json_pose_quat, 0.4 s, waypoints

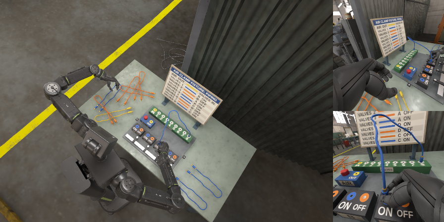R 442 -54 74, -9 71 -70, 100 7 -5, 3, tips 15 27 104, 13 48 105, 5 37 53, -9 36 47, -18 35 43. L 372 422 282, -15 -55 -82, -97 26 0, 24, tips 13 -21 104, 18 -58 105, 3 -58 105, -10 -58 102, -23 -60 92. Base. Camera 85 -353 1652, 32 28 -90, 79 -61 10
{"right": {"position": [0.442, -0.054, 0.074], "rotation": [0.299, -0.636, -0.669, -0.243], "gripper": 0.003, "thumb": [0.015, 0.027, 0.104], "index": [0.013, 0.048, 0.105], "middle": [0.005, 0.037, 0.053], "ring": [-0.009, 0.036, 0.047], "little": [-0.018, 0.035, 0.043]}, "left": {"position": [0.372, 0.422, 0.282], "rotation": [0.237, 0.580, -0.757, 0.182], "gripper": 0.024, "thumb": [0.013, -0.021, 0.104], "index": [0.018, -0.058, 0.105], "middle": [0.003, -0.058, 0.105], "ring": [-0.010, -0.058, 0.102], "little": [-0.023, -0.060, 0.092]}, "base": [0.000, 0.000, 0.000]}

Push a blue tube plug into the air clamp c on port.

{"right": {"position": [0.441, -0.055, 0.076], "rotation": [0.298, -0.636, -0.669, -0.243], "gripper": 0.000, "thumb": [0.014, 0.054, 0.092], "index": [0.019, 0.021, 0.091], "middle": [0.005, 0.037, 0.054], "ring": [-0.009, 0.036, 0.046]}, "left": {"thumb": [0.013, -0.021, 0.105], "ring": [-0.010, -0.059, 0.102], "little": [-0.023, -0.061, 0.091]}}
